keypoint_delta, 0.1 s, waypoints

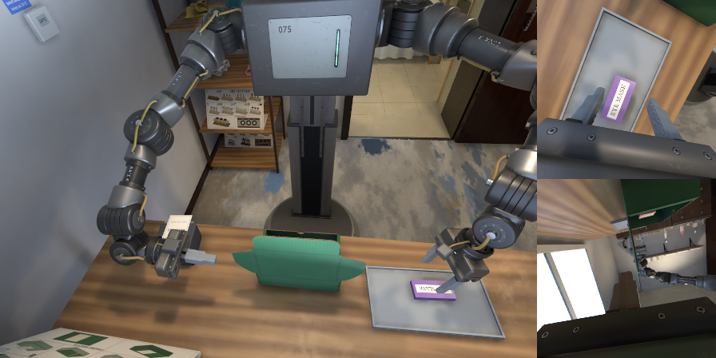R -208 640 352, 98 17 -14, 14 0 99, 0. L 342 720 326, -31 95 -2, -7 0 100, 68. Base. Camera 817, -7 72 69, 99 10 0

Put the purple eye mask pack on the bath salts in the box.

R500500500498499496500500505 L522506486512499510488499510
